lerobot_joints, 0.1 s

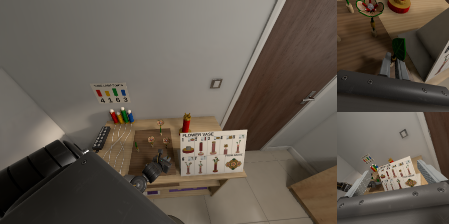R joints -5 71 12 101 -34 44 -100, 500 -427 453, 53 85 -7, 79 -52 -33, 110. L joints -4 33 -56 112 48 -48 -160, 423 244 72, 76 3 -64, 4 -100 0, 12. Torso joints 926. Base. Head 33 41. Camera 121 45 809, 63 41 -66, 54 -84 0
{"right_j1.pos": -5.0, "right_j2.pos": 70.7, "right_j3.pos": 11.9, "right_j4.pos": 100.6, "right_j5.pos": -34.4, "right_j6.pos": 43.9, "right_j7.pos": -100.0, "right_grip.pos": 100, "left_j1.pos": -3.9, "left_j2.pos": 32.9, "left_j3.pos": -55.8, "left_j4.pos": 112.4, "left_j5.pos": 48.1, "left_j6.pos": -47.8, "left_j7.pos": -160.0, "left_grip.pos": 11, "t1.pos": 925.7, "forward.pos": 0.0, "left.pos": 0.0, "turn_left.pos": 0.0, "pan.pos": 32.7, "tilt.pos": 41.3}

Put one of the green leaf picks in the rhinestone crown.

{"right_j1.pos": -5.0, "right_j2.pos": 70.7, "right_j3.pos": 11.8, "right_j4.pos": 100.6, "right_j5.pos": -34.4, "right_j6.pos": 43.9, "right_j7.pos": -100.0, "right_grip.pos": 100, "left_j1.pos": -3.5, "left_j2.pos": 34.1, "left_j3.pos": -55.4, "left_j4.pos": 115.9, "left_j5.pos": 48.5, "left_j6.pos": -49.9, "left_j7.pos": -162.0, "left_grip.pos": 0, "t1.pos": 925.7, "forward.pos": 0.0, "left.pos": 0.1, "turn_left.pos": 0.0, "pan.pos": 32.6, "tilt.pos": 41.3}
